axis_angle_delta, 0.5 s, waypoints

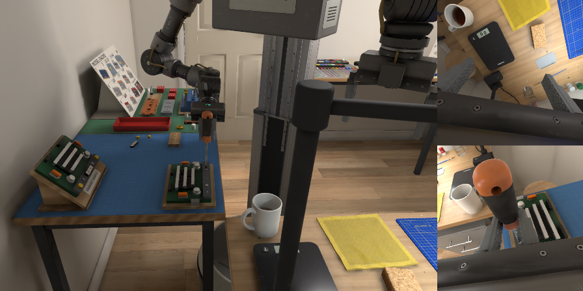R 300 -64 154, 71 50 -49, 58 -82 1, 27. L 398 412 363, 0 0 -100, 0 100 0, 110. Camera 998 479 590, -72 -51 -47, -59 81 2

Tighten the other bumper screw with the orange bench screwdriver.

right position: 0.0 -0.1 -0.4; rotation: 0.20 0.39 -0.90 2.5; gripper: 0.0
left position: 0.1 0.0 0.0; rotation: -0.17 0.93 -0.34 0.1
